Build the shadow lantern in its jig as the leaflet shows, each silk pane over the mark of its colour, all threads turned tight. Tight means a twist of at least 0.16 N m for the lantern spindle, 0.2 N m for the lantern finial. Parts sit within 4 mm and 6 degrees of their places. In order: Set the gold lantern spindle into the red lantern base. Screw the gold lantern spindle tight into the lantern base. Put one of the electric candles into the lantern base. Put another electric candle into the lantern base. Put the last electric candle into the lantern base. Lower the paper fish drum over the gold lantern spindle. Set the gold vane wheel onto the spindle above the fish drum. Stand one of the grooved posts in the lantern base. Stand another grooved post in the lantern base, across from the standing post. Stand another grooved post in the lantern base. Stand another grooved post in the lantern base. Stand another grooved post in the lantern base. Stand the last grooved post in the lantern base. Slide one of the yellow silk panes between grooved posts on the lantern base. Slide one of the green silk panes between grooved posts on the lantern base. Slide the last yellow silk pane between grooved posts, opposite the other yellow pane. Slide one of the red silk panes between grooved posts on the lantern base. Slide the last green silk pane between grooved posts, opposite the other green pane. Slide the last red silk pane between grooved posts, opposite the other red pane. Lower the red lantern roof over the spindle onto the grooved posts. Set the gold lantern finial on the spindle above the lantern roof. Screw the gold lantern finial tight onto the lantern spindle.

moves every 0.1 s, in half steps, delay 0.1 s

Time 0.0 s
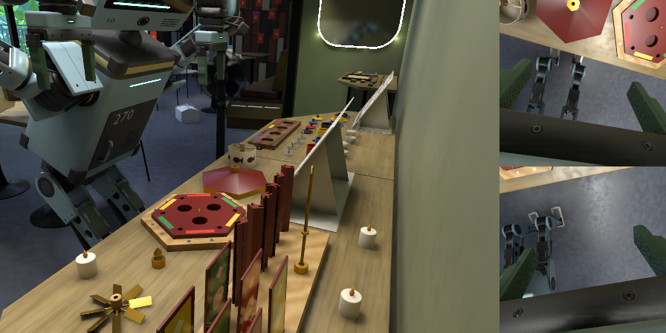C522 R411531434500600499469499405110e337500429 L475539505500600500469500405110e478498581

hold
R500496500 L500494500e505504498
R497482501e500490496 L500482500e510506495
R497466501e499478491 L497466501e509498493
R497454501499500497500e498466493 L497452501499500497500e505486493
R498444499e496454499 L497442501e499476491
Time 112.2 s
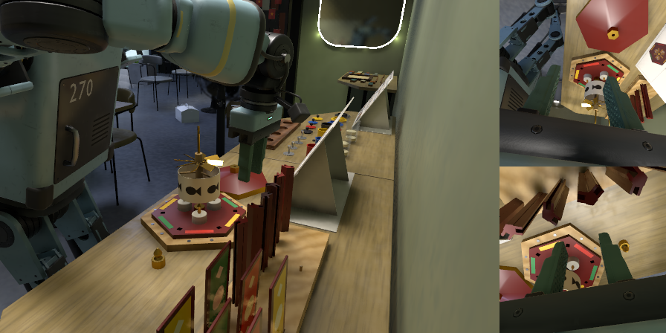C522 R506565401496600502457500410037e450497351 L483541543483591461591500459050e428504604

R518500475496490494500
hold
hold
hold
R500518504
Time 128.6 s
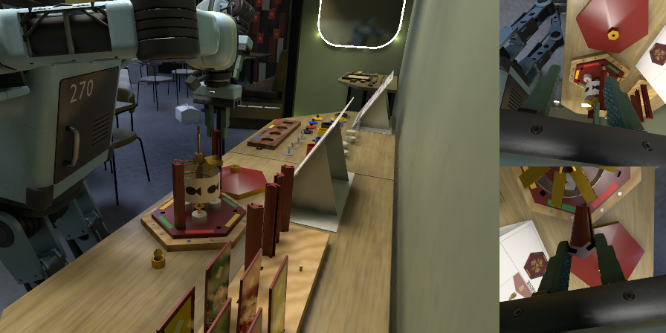C522 R481567471501600500407501538028e468503396 L483541543483591461591499459050e428504604

hold
hold
hold
R502500501500502500500
R504504500
R504506500500502500500
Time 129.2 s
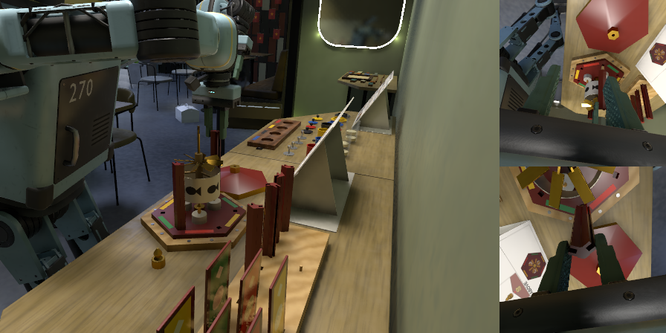C522 R481567471500600500408500538028e468503396 L483541543483591461591499459050e428504604

R502506501
R500508500
R498510499
R498512499
R500512500
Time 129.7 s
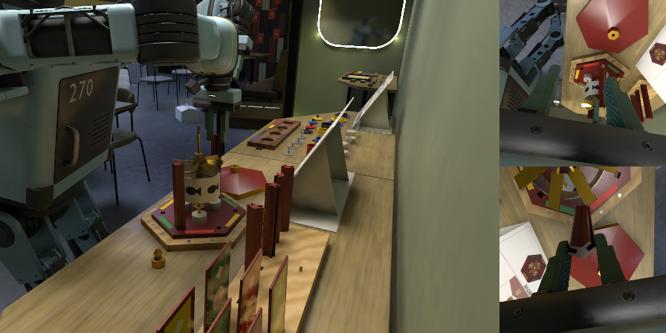C522 R482569471500600500408500539028e468504396 L483541543483591461591499459050e428504604

R500512500
R500510500
R500510500
R500512500
R500512500
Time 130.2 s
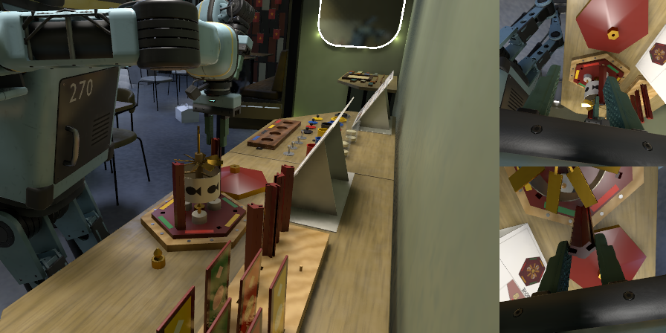C522 R482573471500600500408500539028e469507396 L483541543483591461591499459050e428504604

R500508500
hold
hold
R500500500500500500510
R500500500500500500509
hold
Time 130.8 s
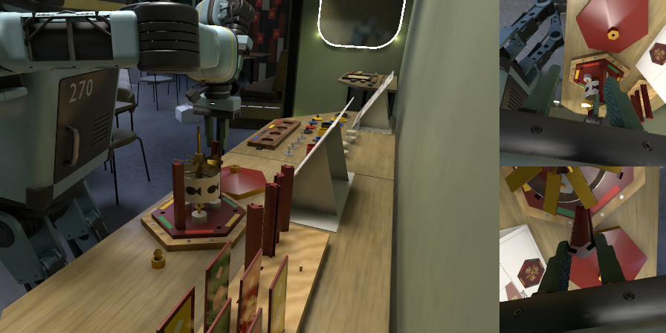C522 R482574471500600500408500539035e469507396 L483541543483591461591499459050e428504604

hold
hold
hold
hold
hold
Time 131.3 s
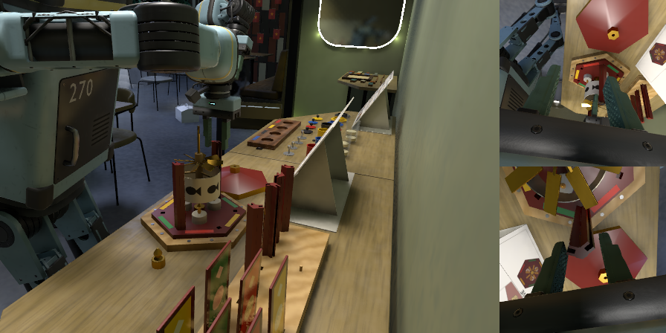C522 R482574471500600500408500539037e469507396 L483541543483591461591499459050e428504604

hold
hold
R500498500
R500482500
R500466500500502500500
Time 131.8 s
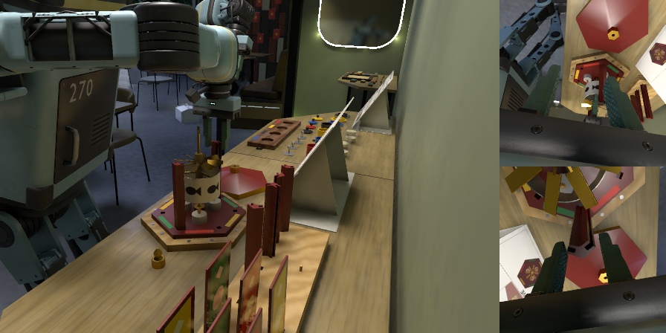C522 R482573471500600500408500539037e469507396 L483541543483591461591499459050e428504604

R504464495500506500500
R512474485500512500500
R527480463500530500500e496482471
R541484441500550500500e493482455
R555484422500568500500e489488443
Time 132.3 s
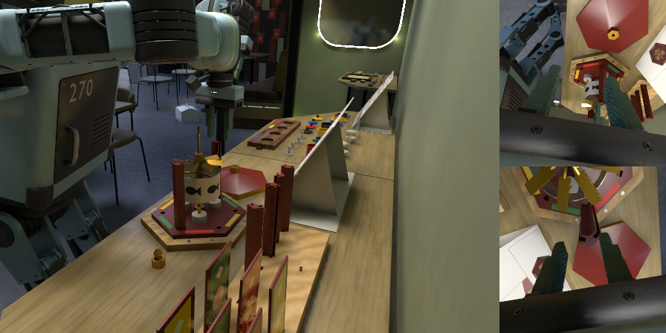C522 R486566466500600500415500553037e468502390 L483541543483591461591500459050e428504604

R563484410500578500500e485490437
R565488405501580498500e484492439
R565496407499580497500e484498445
R567500407498580499500e485500454
R566500409500578500500e487500461
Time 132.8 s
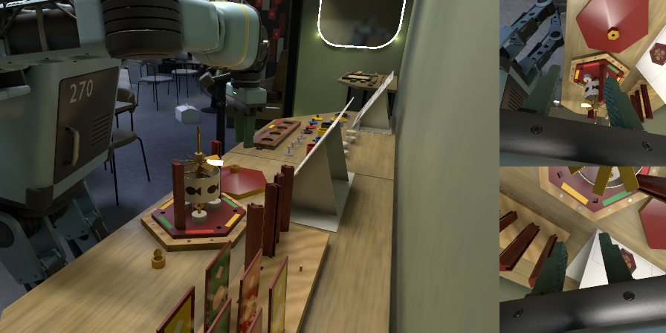C522 R501563444500600500465500594037e465501377 L483541543483591461591500459050e428504604

R563504410500576500500e488504468
R559506417499570497500e490506475
R545508438499554497500e493506485
R528510459500536500500
R513506481500518500500
